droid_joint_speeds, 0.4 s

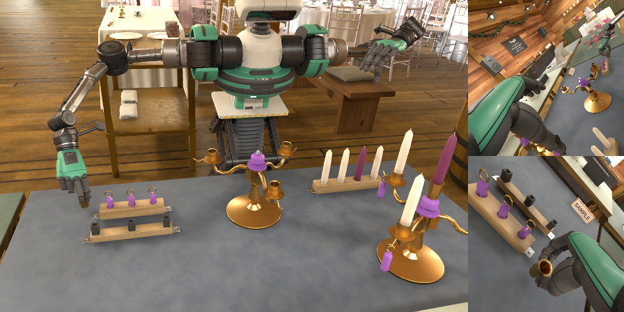R joints 110 102 -119 80 122 -44 -52, 403 -614 60, 0 1 -100, 97 24 0, 23, tips 15 26 124, 24 64 126, 6 65 126, -10 40 59, -21 40 53. L joints 125 105 -88 124 141 -62 -40, 382 262 392, 25 -44 -87, -43 75 -50, 96, tips 15 12 123, 21 -106 124, 4 -106 125, -13 -107 122, -28 -104 102. Torso joints 207. Base. Camera 1386 -409 716, -85 21 -49, 22 97 4

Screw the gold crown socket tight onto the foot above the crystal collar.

[0.21, 0.15, 0.49, 0.42, -0.48, -0.64, 0.42, 0.91, 0.003, 0.003, -0.001, 0.000, 0.000, 0.000, -0.001, -0.003, -0.002, 0.000, 0.002, -0.003, -0.001, 0.003, -0.006, -0.01, 0.00, -0.01, 0.00, 0.00, 0.01, -0.01, 0.00, 0.000, 0.000, 0.000, 0.000, 0.000, 0.000, 0.000, 0.000, 0.000, 0.000, 0.000, 0.000, 0.000, 0.000, 0.000, 0.004, 0.000, 0.000, 0.000]
